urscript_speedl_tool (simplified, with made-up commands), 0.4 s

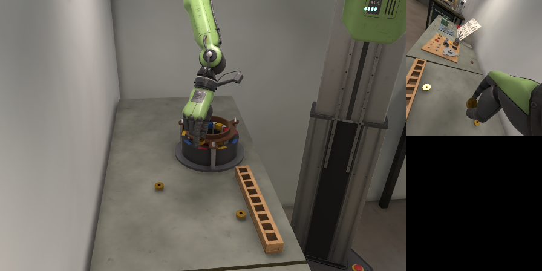R 0 543 911, -1 100 -3, -42 -3 -91, 11, tips 16 29 124, 16 65 125, 7 45 63, -10 43 56. Base. Camera 725, 1 50 86, 100 -2 0

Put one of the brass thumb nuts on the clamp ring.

speedl(in_tool([-0.008, -0.091, 0.022, -0.01, -0.02, 0.70]), a=5)
rq_move(255)
set_thumb([0.005, 0.000, -0.002])
set_index([0.000, 0.000, 0.000])
set_middle([0.000, 0.000, 0.000])
set_ring([0.000, 0.000, 0.000])
set_base([0.000, 0.000, 0.000])
